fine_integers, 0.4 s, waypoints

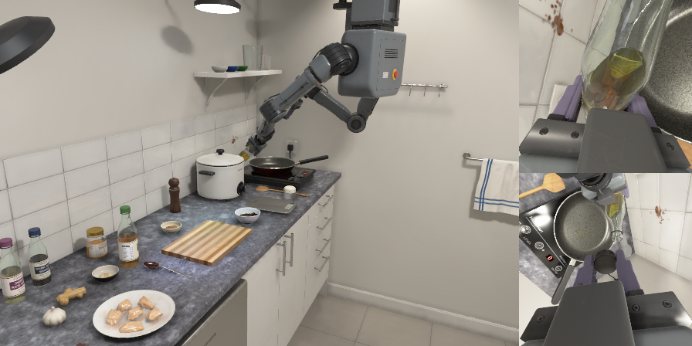R 502 -48 407, 52 2 -85, 85 10 52, 32. L 672 25 201, 74 -35 -57, -66 -25 -71, 60. Base. Camera -827 1715 708, 62 -73 -28, -76 -65 1
50238,-4769,40656,18037,20041,5307,3154,67204,2539,20093,-18962,17266,-12892,6021,0,0,0

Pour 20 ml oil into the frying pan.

50213,-4749,40644,18039,20037,5300,0,59560,8542,19948,-21836,14972,-14400,5041,-8,14,1
